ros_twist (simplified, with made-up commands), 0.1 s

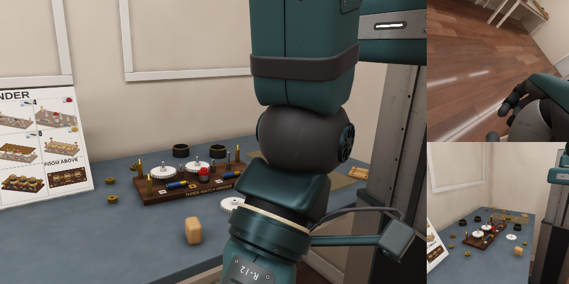R 365 257 103, 2 -3 -100, 76 66 -1, 15, tips 17 26 106, 17 68 108, 6 44 74. Base. Camera 418 406 385, -22 -93 -31, -97 23 1

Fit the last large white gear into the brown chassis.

twist: {linear: {x: 0.000, y: 0.000, z: 0.000}, angular: {x: 0.00, y: 0.00, z: 0.00}}
gripper: {position: 0.015}
thumb: {thumb_x: 0.000, thumb_y: 0.000, thumb_z: 0.000}
index: {index_x: 0.000, index_y: 0.000, index_z: 0.000}
middle: {middle_x: 0.000, middle_y: 0.000, middle_z: 0.000}
cmd_vel: {linear: {x: 0.004, y: 0.000}, angular: {z: -0.34}}
